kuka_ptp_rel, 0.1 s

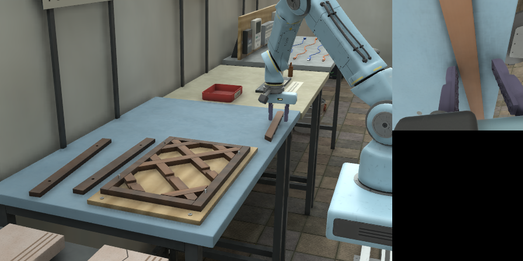R joints 20 39 -26 107 14 46 11, 444 -311 24, 0 0 -100, -100 -9 0, 40. Torso joints 477. Base. Camera 75 1297 530, 35 -88 -32, -93 -37 -1

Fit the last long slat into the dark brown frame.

PTP_REL {A1 0.06, A2 0.22, A3 0.13, A4 0.08, A5 0.26, A6 -0.34, A7 -0.01}
